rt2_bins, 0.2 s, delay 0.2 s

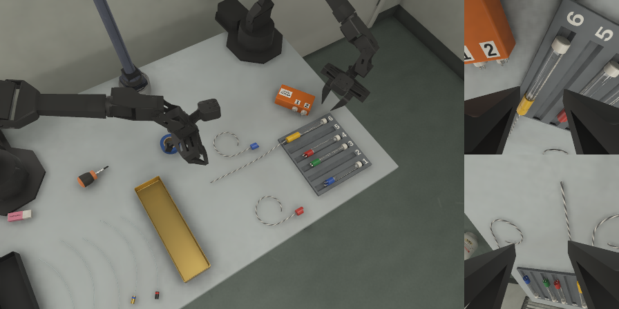R 399 -5 978, 42 30 -86, -89 33 -32, 39. L 458 423 920, 1 -40 -91, 97 22 -9, 32. Camera 738 -234 1812, -32 31 -89, 61 79 6

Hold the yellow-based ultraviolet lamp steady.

0 129 158 121 127 118 153 104 132 129 117 121 121 105 131
